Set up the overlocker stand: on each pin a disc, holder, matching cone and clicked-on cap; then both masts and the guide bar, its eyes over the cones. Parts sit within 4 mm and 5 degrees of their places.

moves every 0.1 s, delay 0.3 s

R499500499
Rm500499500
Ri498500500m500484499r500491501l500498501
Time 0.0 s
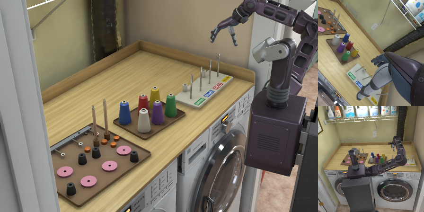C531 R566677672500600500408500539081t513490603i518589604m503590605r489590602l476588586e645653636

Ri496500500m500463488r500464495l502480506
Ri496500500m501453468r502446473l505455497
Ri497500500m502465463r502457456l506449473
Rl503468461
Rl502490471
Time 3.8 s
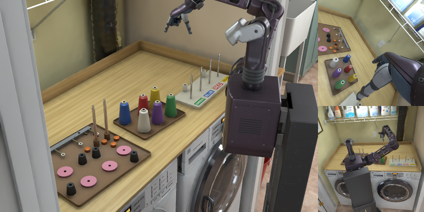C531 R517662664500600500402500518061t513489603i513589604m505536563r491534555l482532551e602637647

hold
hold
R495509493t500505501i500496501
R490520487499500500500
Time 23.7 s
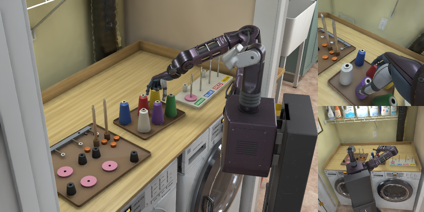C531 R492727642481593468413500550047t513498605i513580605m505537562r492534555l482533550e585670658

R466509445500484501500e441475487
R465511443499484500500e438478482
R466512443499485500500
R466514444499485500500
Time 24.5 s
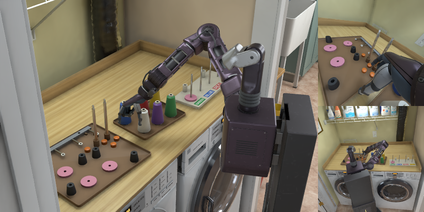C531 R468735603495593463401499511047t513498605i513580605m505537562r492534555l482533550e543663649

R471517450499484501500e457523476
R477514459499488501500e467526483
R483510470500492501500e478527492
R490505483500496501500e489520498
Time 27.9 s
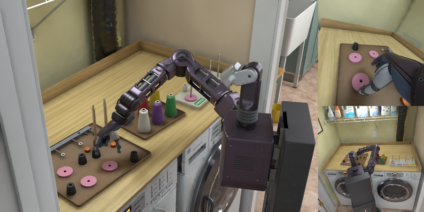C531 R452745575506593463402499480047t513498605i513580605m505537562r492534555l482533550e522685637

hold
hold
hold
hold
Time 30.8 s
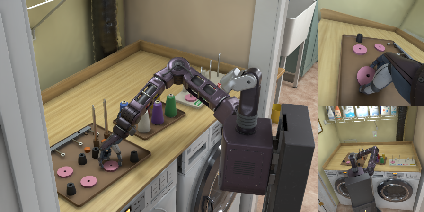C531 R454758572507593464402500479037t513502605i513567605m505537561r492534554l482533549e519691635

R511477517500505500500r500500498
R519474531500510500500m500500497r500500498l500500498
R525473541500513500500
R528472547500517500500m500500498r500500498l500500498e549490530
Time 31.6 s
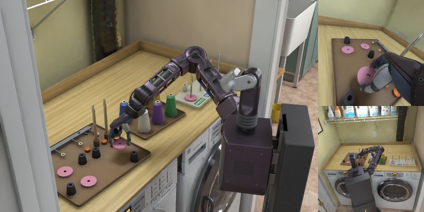C531 R464741592498593463400499502036t513504605i512567605m505537555r492534549l482534544e540684648

R532474548500518499500
R534475548501516499500
R535477548501514500500
R538478547501514500500t501516500r500501499l500500499
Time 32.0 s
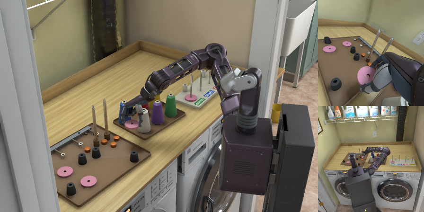C531 R474732608490593464403499524036t513504605i512567605m505538553r492534548l482535544e555685655

R537480545500514499500
R528486532500511499500
R517492519501507499500
R509496510501504499500
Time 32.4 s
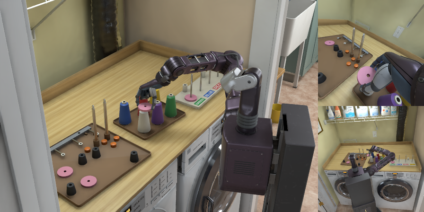C531 R489723629482593467410499544036t513504605i512567605m505538553r491535547l482535543e576700663

R507496508501504499500
R508496508500504499500
R509496508501504500500
R508496508500504500500
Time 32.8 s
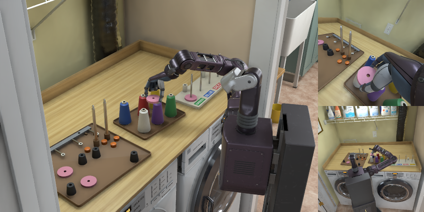C531 R494720635480593468414499551036t513504605i512567605m505538553r491535547l482535543e580707664

R507496507500504500500e504506500
R507496507500503500500e508500499
R508496507501503500500e511499499
R510495509501504500500e513497498
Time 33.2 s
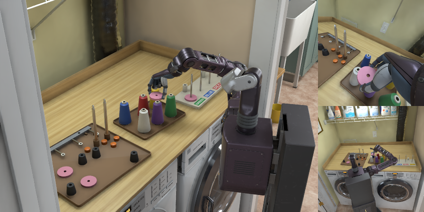C531 R497719638479593469417499555036t513504605i512567605m505538553r491535547l482535543e581710664

R513495512500506499500e518495497
R514495515500507499500
R515495516500507500500e532474488
R515494515500507500500e533472486
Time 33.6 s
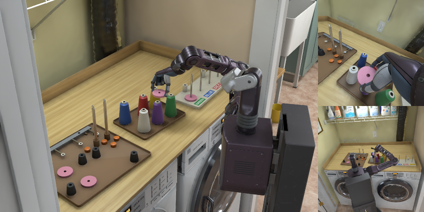C531 R500718642477593471420499559036t513504605i512567605m505538553r491535547l482535543e586709663

R517493517500508500500e533474484
R525493526500511500500e537475479
R533492538501514500500
R539492546501514500500
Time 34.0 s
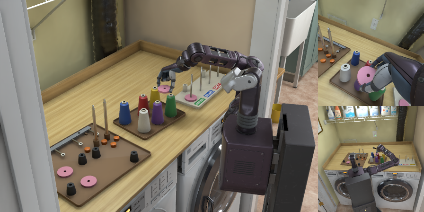C531 R506716648475593472425499566036t513504605i512567605m505538553r491535547l482535543e594702660

R540494549501513500500
R538498550500513500500
R537501551500515500500
R535504552500516499500
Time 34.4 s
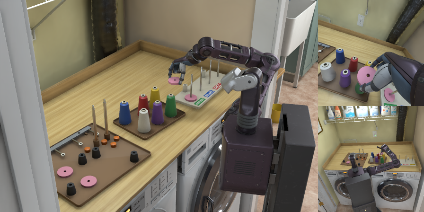C531 R520713665470593478438499578036t513504605i512567605m505538553r491535547l482535543e611694650

R534506552501517499500
R532508552501518499500
R531508552501518499500
R530509551501516499500
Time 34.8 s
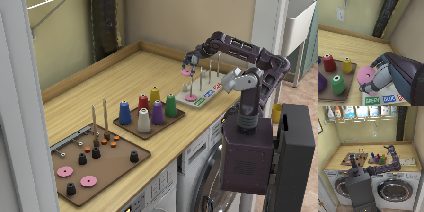C531 R533714685466593483455500589036t513504605i512567605m505538553r491535547l482535543e618695646

R528509548501514500500
R522507539501511500500
R515505527500507500500
R507502514
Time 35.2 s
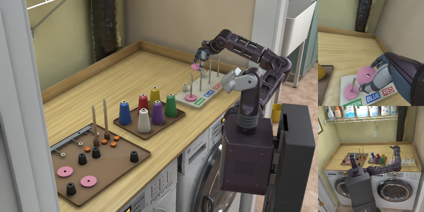C531 R545718705464593491474499597036t513504605i512567605m505538553r491535547l482535543e619696646

R501501505501501499500
hold
R498499498
hold
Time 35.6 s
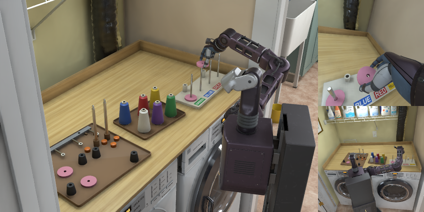C531 R550719712463593493480499598036t513504605i512567605m505538553r491535547l482535543e618696647

hold
hold
R497499499
hold
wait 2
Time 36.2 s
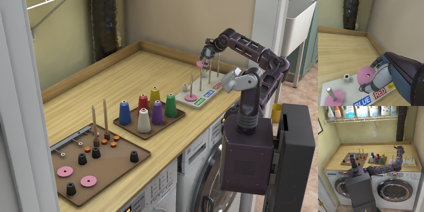C531 R549719712464593494480499598036t513504605i512567605m505538553r491535547l482535543e618696647

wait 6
R498501501
R497503503
R497506502
R498509500
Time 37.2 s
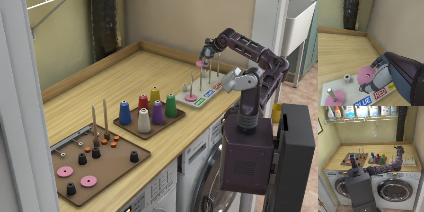C531 R549719713464593494480499598036t513504605i512567605m505538553r491535547l482535543e618696647

R499511499
R500512499
R499514499
R499518499
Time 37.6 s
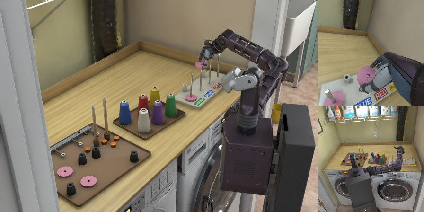C531 R549722713464593494480499598036t513504605i512567605m505538553r491535547l482535543e618697647

R499525499
R499531499
R499534499
R499536499
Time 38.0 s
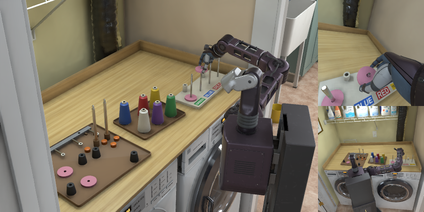C531 R549729713464593494480499598036t513504605i512567605m505538553r491535547l482535543e619699647

R499536498
R499536498
R499530499
R499524499
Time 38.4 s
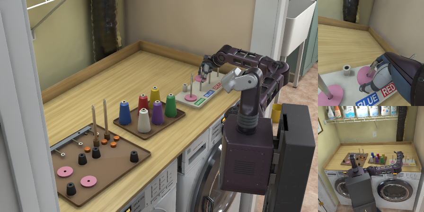C531 R549742713464593494480499598036t513504605i512567605m505538553r491535547l482535543e620701647

R499517499
R499512498
R499507499500500500500
hold
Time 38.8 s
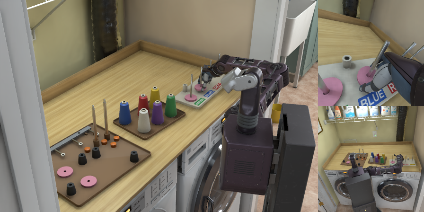C531 R549752713464593494480499598036t513504605i512567605m505538553r491535547l482535543e619703648

hold
hold
Rt500511500i501488499r500501500
Rt500504500i500496500r500501500
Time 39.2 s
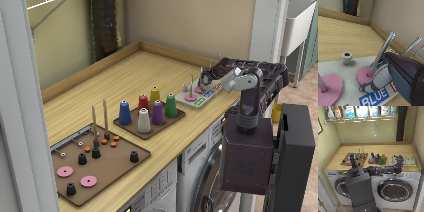C531 R549754713463593494480499598036t513504605i512567605m505538553r491536547l482535543e619704648

Rt500499500i500501500r500499500
Rt500497500i500503500r500499500
Rt500495500i500505500
Rt500487498i500518499m500499504r500499503l500499503
Rt500491499i501515499m500500505
Rt500497500i501509499m500500505r500499506l501499505
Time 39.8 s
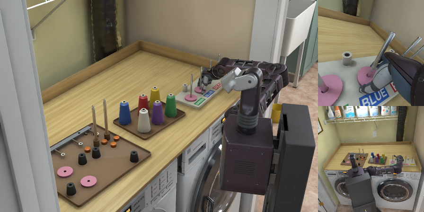C531 R549754713463593494480499598041t513500605i512571606m505538553r492535547l482535543e619704648

R499498498m500500505l500499502
R499489498m500499504r500500502l500500501
R499477499i500499500m500499503r500500502l500500501
R499460499
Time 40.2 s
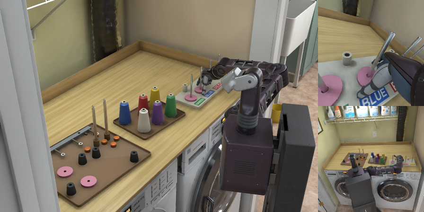C531 R549754713463593494480499598056t513493604i513585605m505537559r492534553l482533547e619704648

R499449499
R499440499r500500501l500500501
R499439499r500500501l500500501
R497441497500495500500
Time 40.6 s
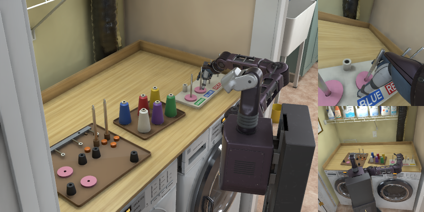C531 R549744713464593494480499598054t513494605i513584605m505536562r492534554l482533548e620702647

R493447493500490500500l501500501
R486462484500485500500
R477479474500482500500
R469498464500480500500
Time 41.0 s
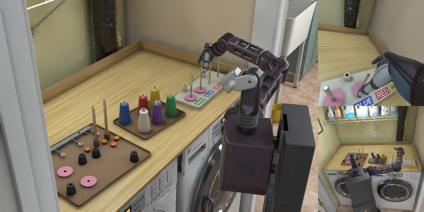C531 R548720713464593492475499597054t513494605i513584605m505536562r492534555l482533549e617697648

R464511458500479500500
R462519454499479500500
R462521454499480500500
R462521454499480500500
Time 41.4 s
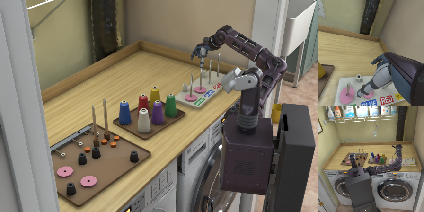C531 R538716701467593483452499588054t513494605i513584605m505536562r492534555l482533549e615698649

R461520454500480501500
R461518454500481500500
R460516453500482500500
R460514452500484500500
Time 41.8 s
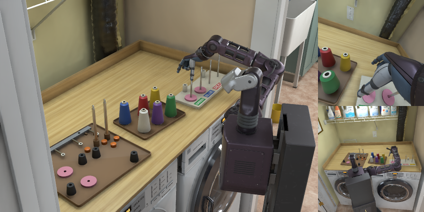C531 R525724683473593475431499573054t513494605i513584605m505536562r492534555l482533549e613701652

R460512452499486501500
R460510451499488500500
R460508452499489500500
R459505452500489500500
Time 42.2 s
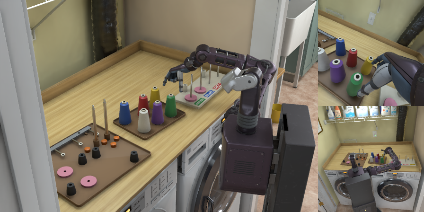C531 R510730666479593470417499556054t513494605i513584605m505536562r492534555l482533549e604704657

R459503452500488501500
R459501451500487500500
R459500451500486500500
R459499450500486500500e435526502
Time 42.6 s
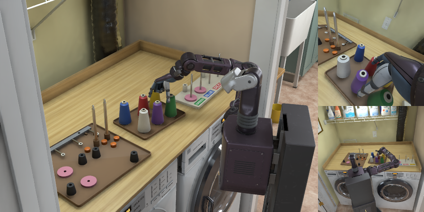C531 R495732648483593467410499543054t513494605i513584605m505536562r492534555l482533549e588712663

R460499451500486501500e440514496
R461499449500487501500e446503493
R463501448500487500500e449496490
R464503448500489500500e451491487
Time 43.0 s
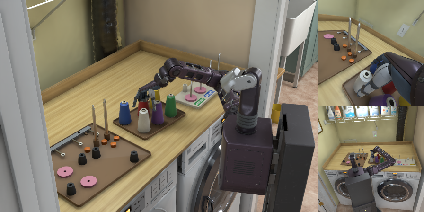C531 R481732630490593464404499526054t513494605i513584605m505536562r492534555l482533549e564721664

R465504448500490500500e454490485
R466505447499492501500e454492482
R467505447499493501500e454496478
R469507446500493501500e455500474
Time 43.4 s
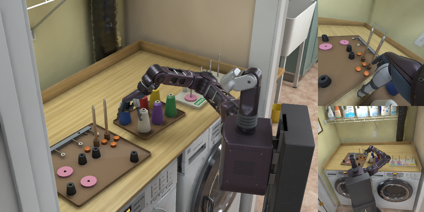C531 R467733610496593463401500511054t513494605i513584605m505536562r492534555l482533549e544719659

R469509446500491500500e455502470
R470510445500490500500
R471511446500490501500
R473512445500491501500
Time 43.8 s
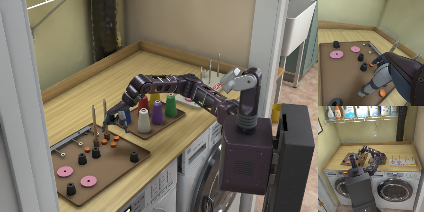C531 R455736590499593463400500501054t513494605i513584605m505536562r492534555l482533549e527718649

R474513445500491501500
R475513446500492500500
R477512449499493501500
R482509460499495501500
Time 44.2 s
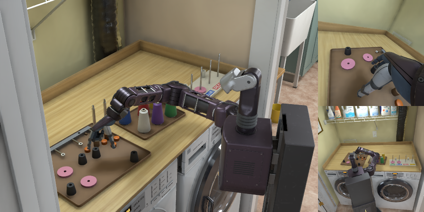C531 R444741570504593463401500488054t513494605i513584605m505536562r492534555l482533549e512720635

R487506471500497501500e487498476
R493503485e493496487
Re497499494
hold
